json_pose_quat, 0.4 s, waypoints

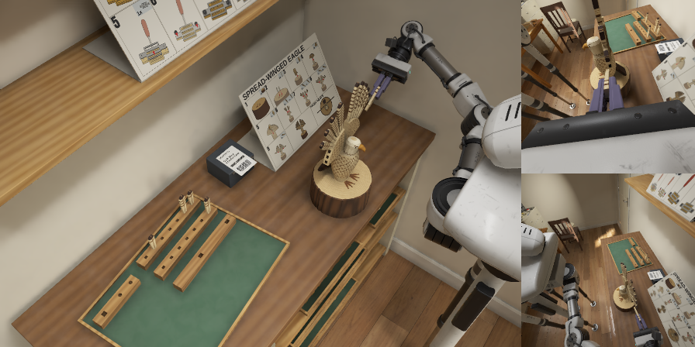R 620 -316 1145, -2 90 -44, 100 3 1, 6. Base. Camera 176 822 2209, 39 -50 -78, -79 -61 -1
{"arm": {"position": [0.620, -0.316, 1.145], "rotation": [0.378, -0.588, -0.611, -0.372], "gripper": 0.006}, "base": [0.000, 0.000, 0.000]}

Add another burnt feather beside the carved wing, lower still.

{"arm": {"position": [0.647, -0.301, 1.147], "rotation": [0.400, -0.581, -0.604, -0.371], "gripper": 0.000}}
